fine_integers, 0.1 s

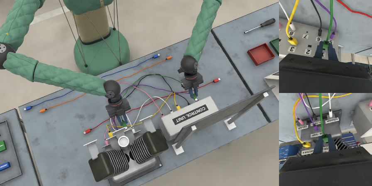R 958 -128 1074, 59 0 -81, -1 100 0, 17. L 957 295 998, 57 1 -82, -1 100 0, 17. Base. Camera 1294 -197 2401, -31 15 -94, 41 91 1
95789,-12764,107401,-110,25121,13,1698,95674,29480,99817,-162,25326,45,1704,0,0,0

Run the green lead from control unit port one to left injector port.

95922,-12655,107447,-87,25102,14,0,95799,29581,99818,-154,25251,66,0,22,1,0
